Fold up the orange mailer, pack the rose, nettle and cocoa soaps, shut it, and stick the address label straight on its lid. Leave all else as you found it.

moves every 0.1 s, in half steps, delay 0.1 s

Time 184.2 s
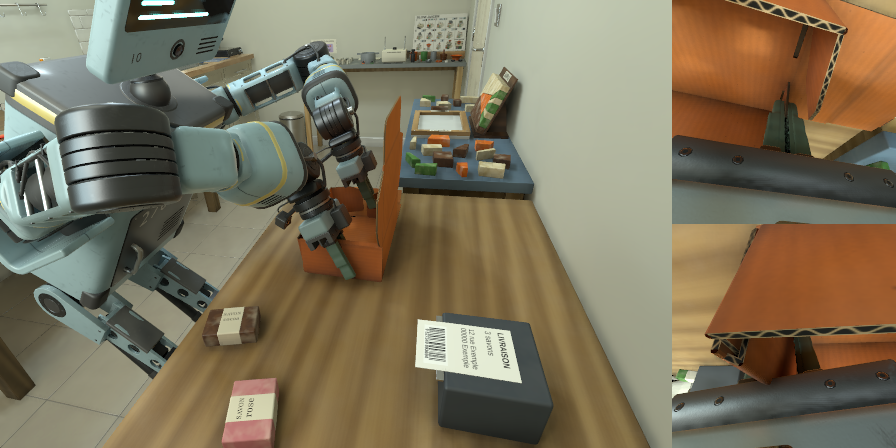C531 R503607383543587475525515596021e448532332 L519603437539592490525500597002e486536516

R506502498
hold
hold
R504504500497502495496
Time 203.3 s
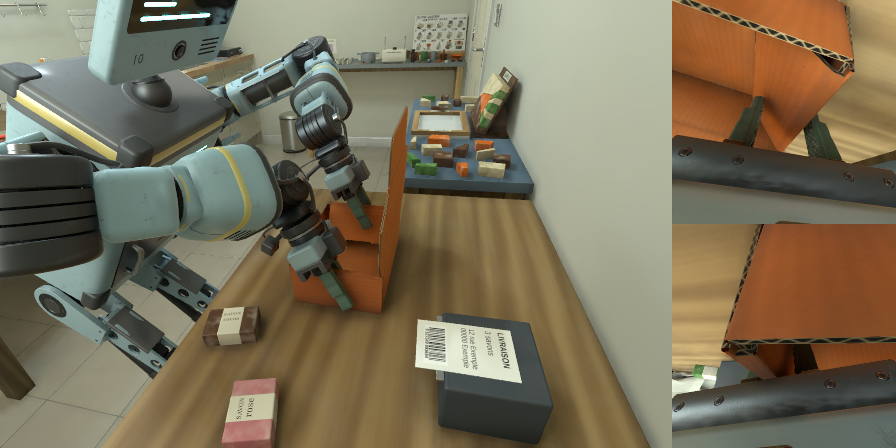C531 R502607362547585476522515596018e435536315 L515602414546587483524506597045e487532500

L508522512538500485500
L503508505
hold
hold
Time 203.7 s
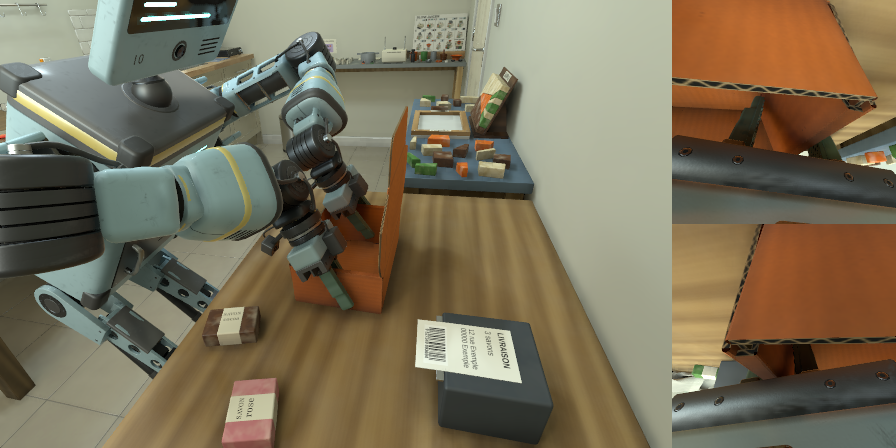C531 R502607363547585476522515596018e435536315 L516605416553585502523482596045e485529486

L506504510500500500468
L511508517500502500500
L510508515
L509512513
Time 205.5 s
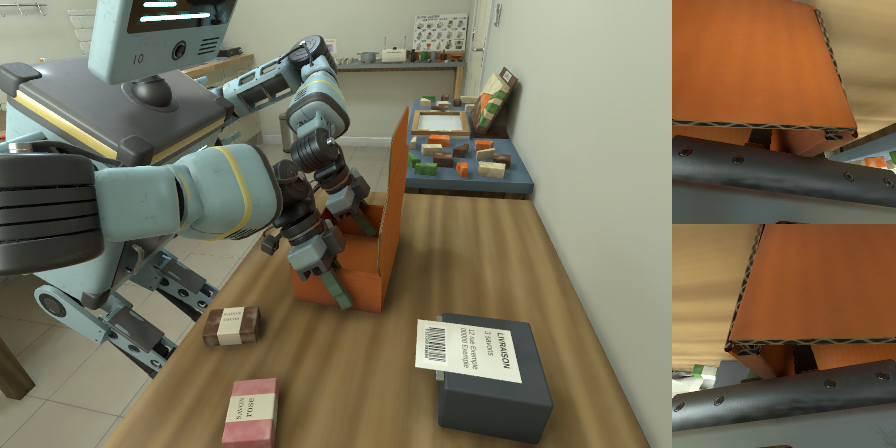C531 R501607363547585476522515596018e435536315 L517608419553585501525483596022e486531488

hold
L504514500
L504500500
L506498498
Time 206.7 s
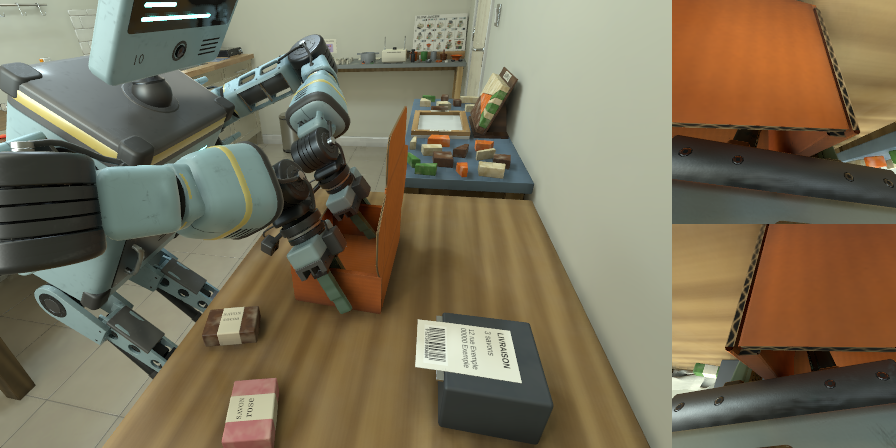C531 R501606363546585475522517596040e435536316 L517608419553585502524483596040e486530488

R503418501e484484494 L500408500
R496394498501502502500e476480489 L496388512501504502500e491472541
R486404485506502506500e470492479 L494396528502512506500e502498565
R462438456518504517500e444512453 L492424569500526514500
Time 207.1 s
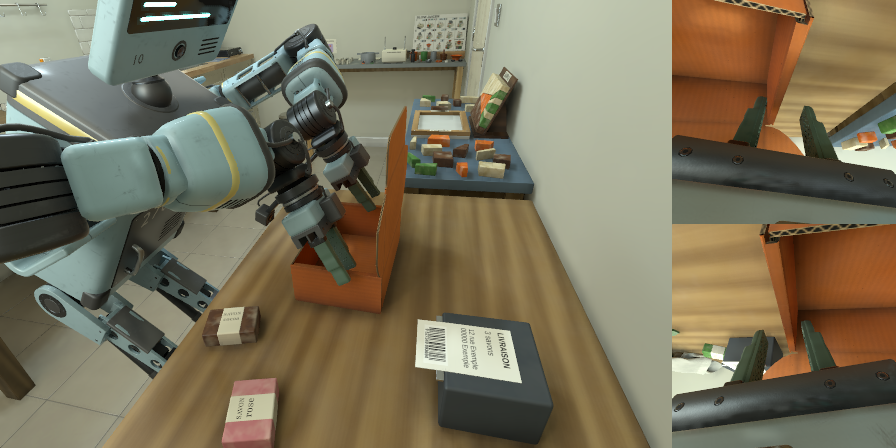C531 R501589362546585475522516596040e432532314 L517589420552585501527483595040e484525493

R436474420528506529500e416528433 L484450605501540523500e494524649
R425490406527500528500e405548430 L478462621500546526500e486546659
R423496402521492522500e401554438 L477468627500548529500e470544645
R423502399511482514500 L478468628501548528500e455534629
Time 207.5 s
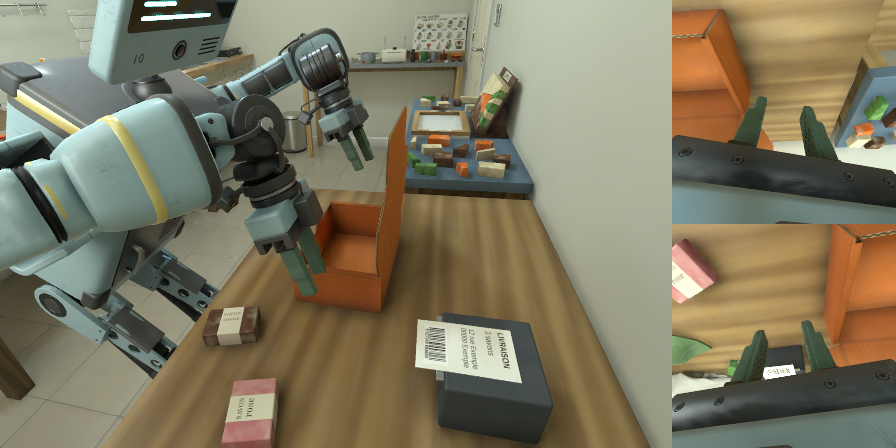C531 R487582345529595491520503598040e416538301 L513577443536593487555490583040e482530522

R427500397504474507500 L480468620500544526500
R429502401501472502500 L485480574501528516500
R436514408500472500500 L495496525
R456544435498482501500
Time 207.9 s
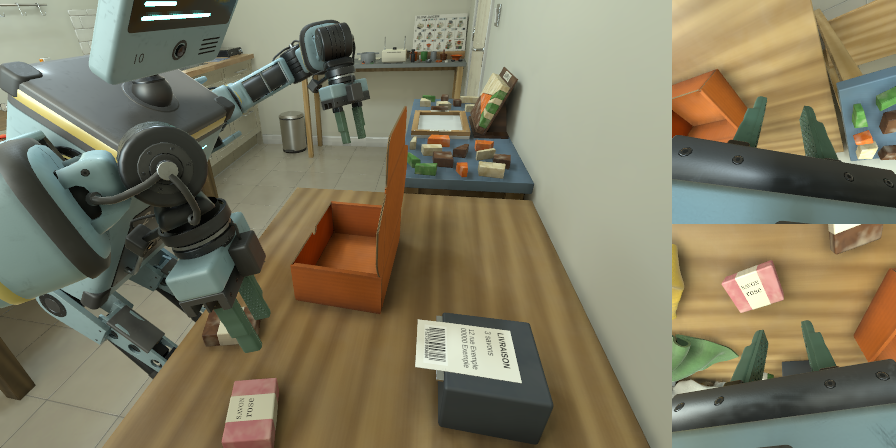C531 R472583323527596499502500600040e393548292 L509572463517596479576500565040e473536543

R482566471498492501500 L500502500501500502500
R496548493 L501502502
hold
hold
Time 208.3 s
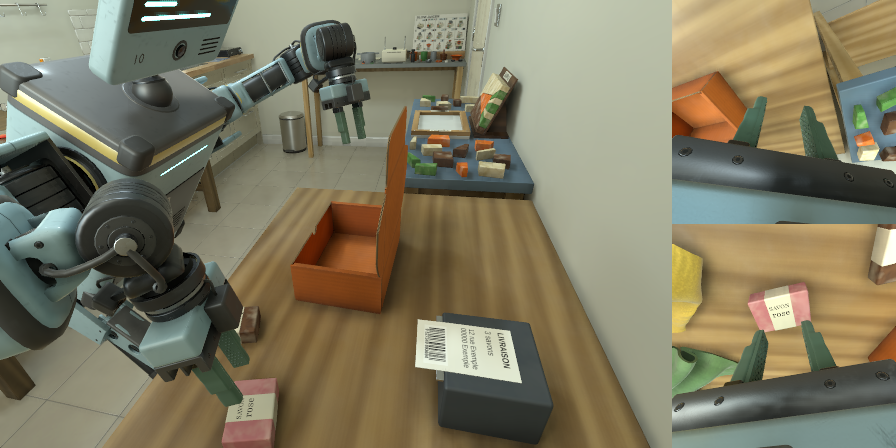C531 R468592316526596500495501600040e382555290 L509572463517597480576501565040e473537544

R500500500
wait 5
R500500500500500500540
R498500501500500500540
R498500501500500500540
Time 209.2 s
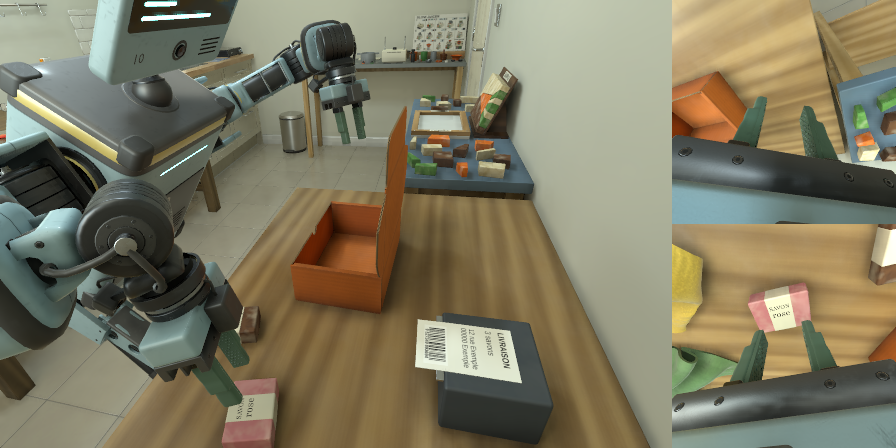C531 R468592316526596500496501600048e382555290 L509572463517597480576501565040e473537543

R500500500500500500540
R502500499500500500536
hold
R500500500
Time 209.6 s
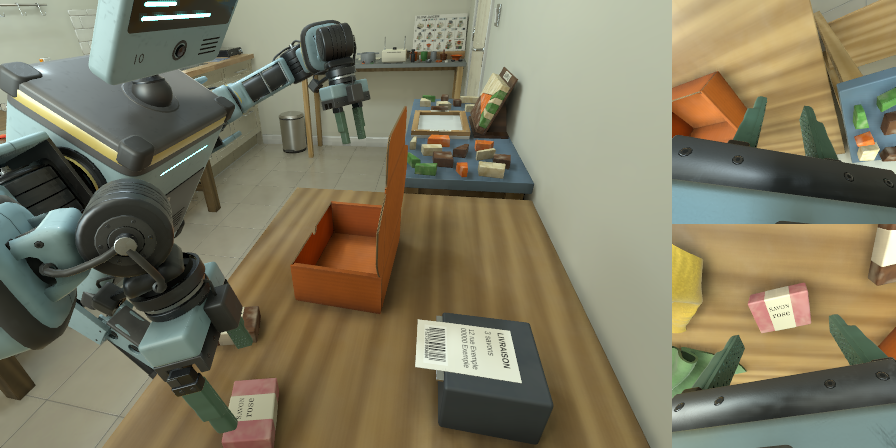C531 R468592316526596500496501600105e382555290 L509572463517597480576501565040e473537543

hold
R500512500
R499530498502500499500
R499544498
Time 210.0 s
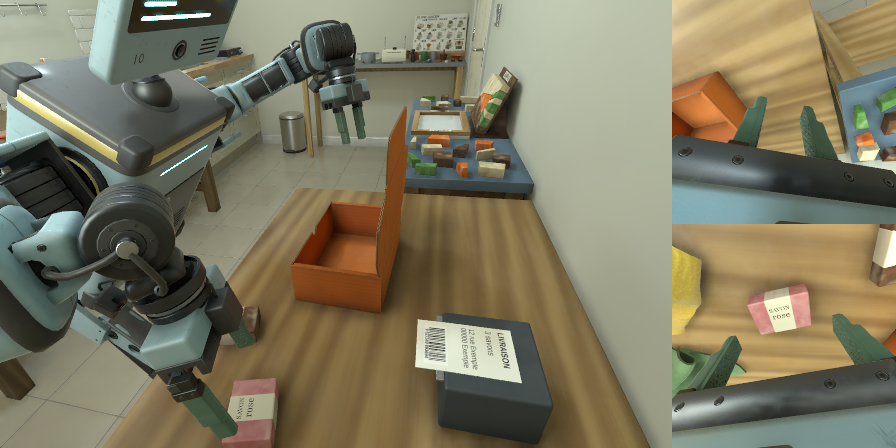C531 R468595316527596501496501600106e382556290 L509572463517597480576501565040e473537543

R499548498
R501548497502500499500
R501548497
R499538498
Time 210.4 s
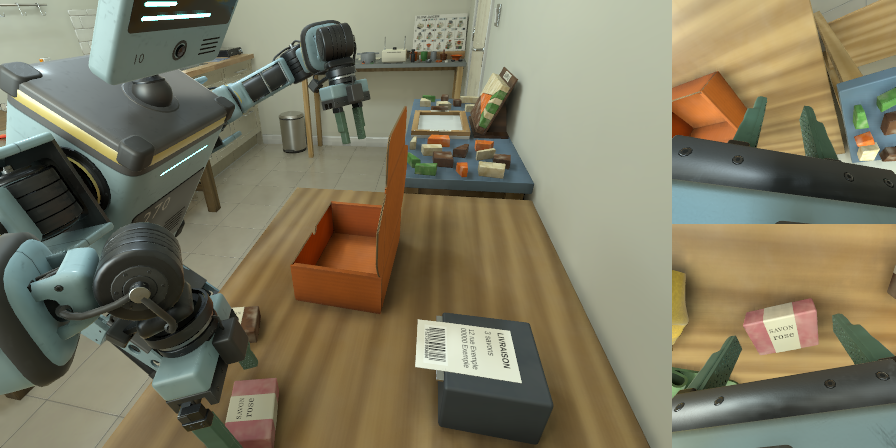C531 R468605315527596502496500600106e381558290 L509572463517597480576501565040e473537543

hold
R500502500
hold
hold
R502500499502500499468
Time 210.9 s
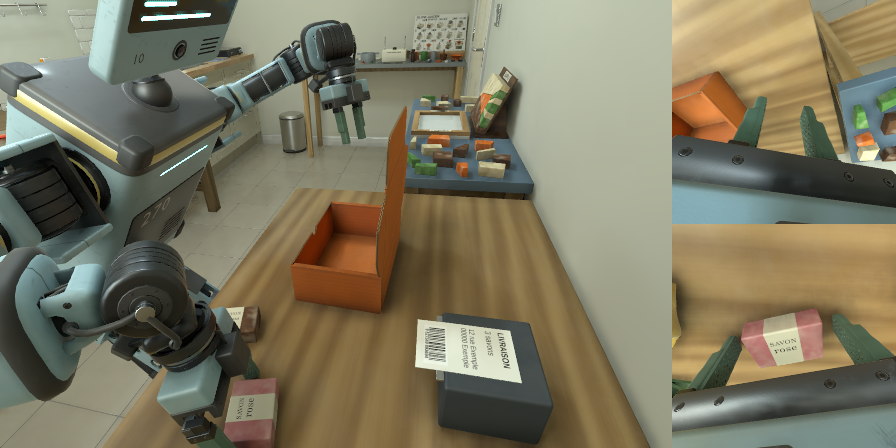C531 R468608315527596502496500600106e380559290 L509572463517597480576501565040e473537544

hold
R500500500
hold
hold
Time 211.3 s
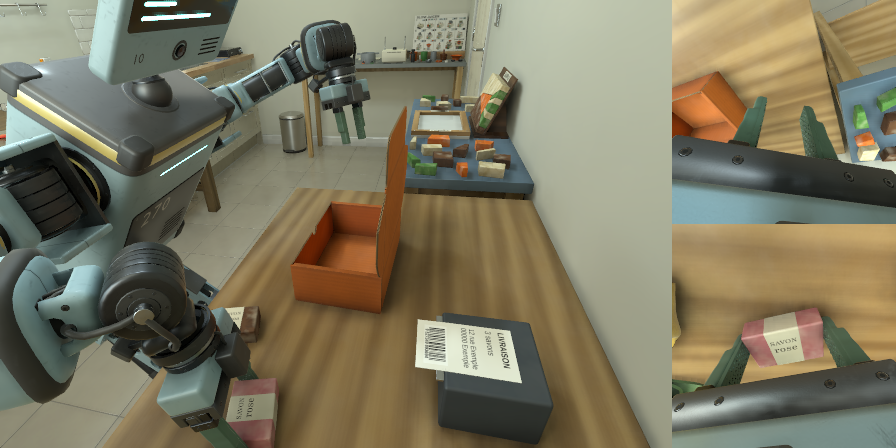C531 R468608315528596502496499600079e380559290 L509572463517597480576501565040e473537543

hold
R500474500498500501493
R500428500498500501504
R504396507500502500500e516470502 Le500500500
R511388517500506500500
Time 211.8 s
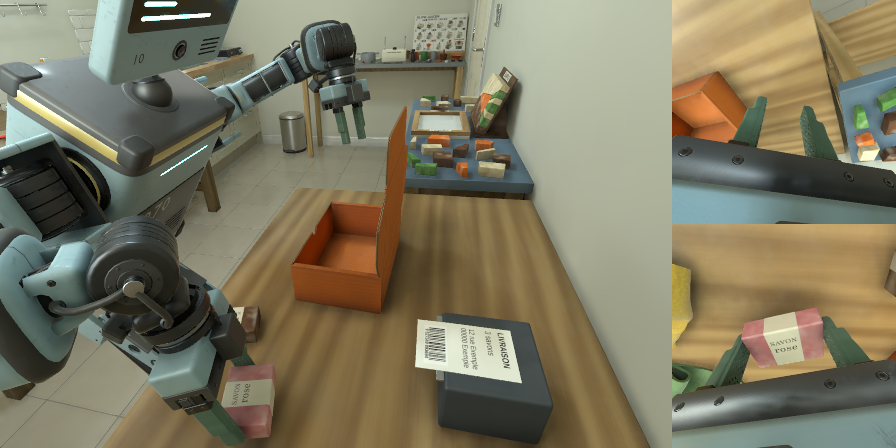C531 R468598315527596502496499600079e380558290 L509572463517597480576501565040e473537543

R529412541500514500500
R554454577501526502500
R570484602500534500500e611452524
R576496611500534500500e615450535
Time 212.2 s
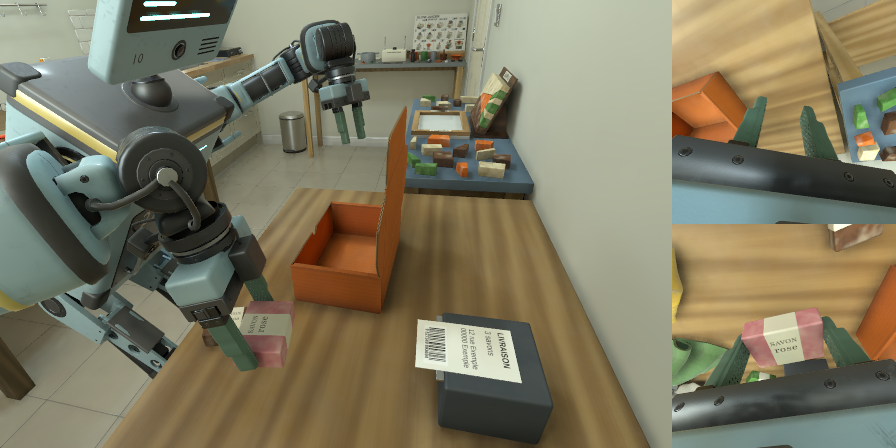C531 R476583328527596498510499599079e393549292 L509572462517597480576500565040e473537543

R574500612502528499500e616456547
R573504613502518499500e615468557 L500498500
R572506615502510499500e613474568
R572506615e604474576
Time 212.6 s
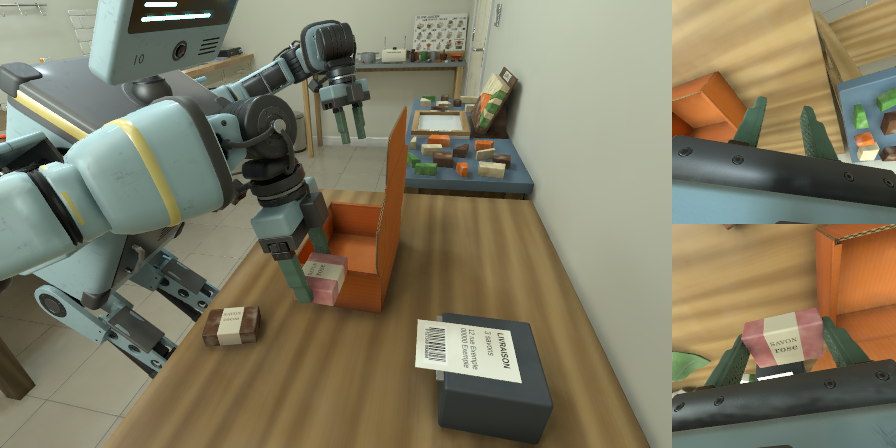C531 R492583353525597494528498596079e419540302 L509572463517597480576500565040e473537543

R572506615
R571506614
R555506589
R525504543
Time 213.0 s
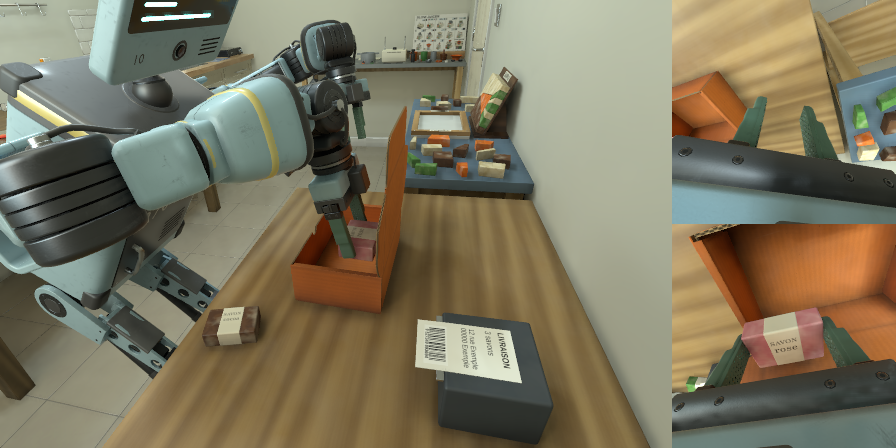C531 R507585378525597495529498596079e440536321 L509572463517597480576500565040e473537543

hold
R500498496
hold
R500518500
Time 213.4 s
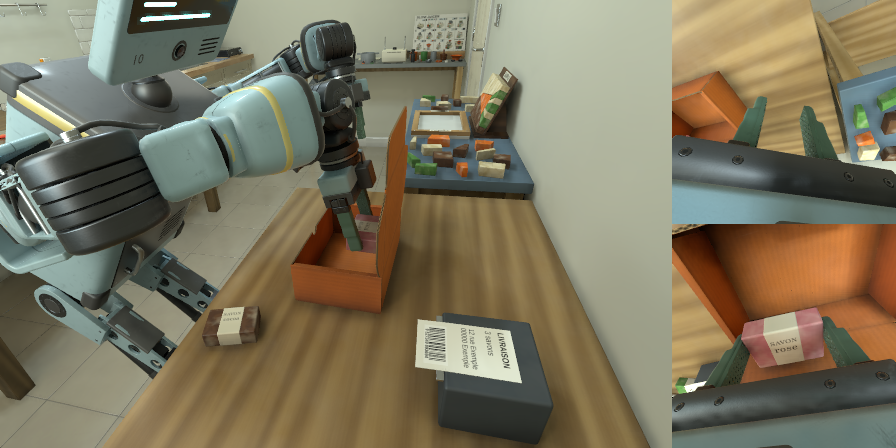C531 R508585381525597495529497596079e444536325 L509572462517597480576500565040e473537543

R499550498497500499500e502514496
R497574499e508526497
R498578501e506530494
R497568499
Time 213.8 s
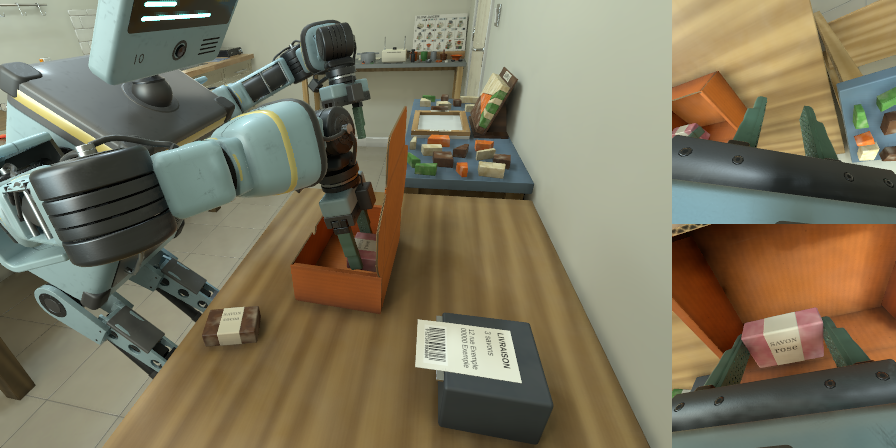C531 R508597381526596494529498596079e445540325 L509572463517597480576501565040e473537543

R497556499
R500536500
R500516500
hold
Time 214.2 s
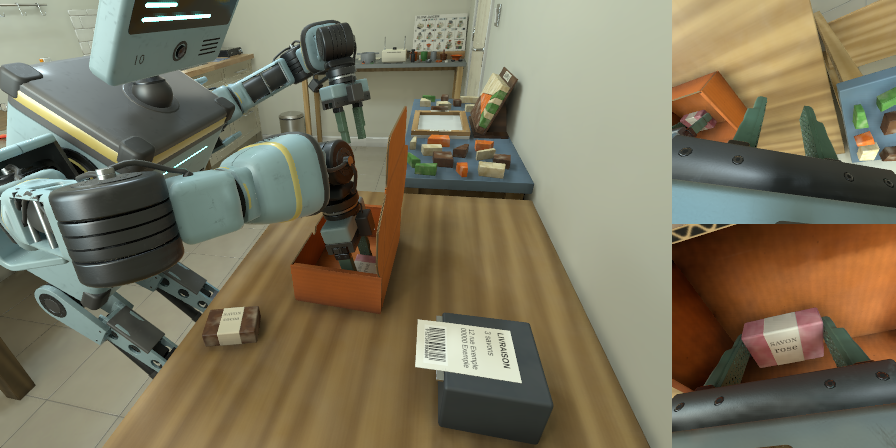C531 R508607381526596494529498596079e446545324 L509572463517597480576501565040e473537543

hold
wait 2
R500500500500500500510
R500500500500500500508
hold
